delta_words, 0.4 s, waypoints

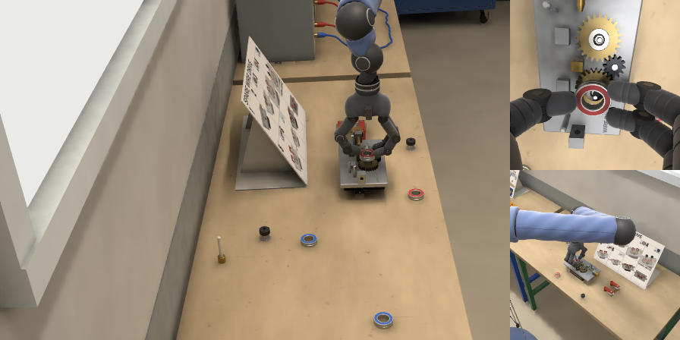R 204 1028 1716, 0 100 -1, 100 0 -7, 29, tips 0 -29 160, 15 21 161, -15 23 161. Base. Camera 1124, -4 52 85, 100 8 0

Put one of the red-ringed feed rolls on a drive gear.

R right 1 down 1 away 1 tipaway 0 close 14t500511495i500492496m500492496 B500500500
